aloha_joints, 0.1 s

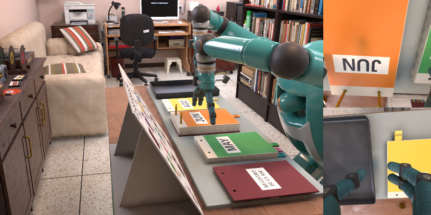R joints 119 101 -62 122 117 -103 -31, 392 -311 139, 0 0 -100, 10 99 0, 36, tips 0 -27 145, 12 26 147, -12 26 147. L joints 133 44 -84 92 -71 88 160, 495 5 71, 0 0 -100, 10 99 0, 126, tips 0 92 134, 12 -90 136, -12 -90 136. Torso joints 359. Base. Camera 932 1011 488, -26 -90 -34, -96 27 0
[2.324, 0.774, -1.458, 1.605, -1.247, 1.538, 2.793, 1.00, 0.000, 0.092, 0.134, 0.012, -0.090, 0.136, -0.012, -0.090, 0.136, 2.082, 1.757, -1.086, 2.125, 2.034, -1.794, -0.538, 0.28, 0.000, -0.027, 0.145, 0.012, 0.026, 0.147, -0.012, 0.026, 0.147, 0.359, 0.000, 0.000, 0.000]

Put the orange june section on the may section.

[2.328, 0.699, -1.458, 1.541, -1.255, 1.530, 2.803, 1.00, 0.000, 0.092, 0.134, 0.012, -0.090, 0.136, -0.012, -0.090, 0.136, 2.082, 1.757, -1.086, 2.125, 2.035, -1.794, -0.538, 0.28, 0.000, -0.027, 0.145, 0.012, 0.025, 0.147, -0.012, 0.027, 0.147, 0.359, 0.000, 0.000, 0.000]
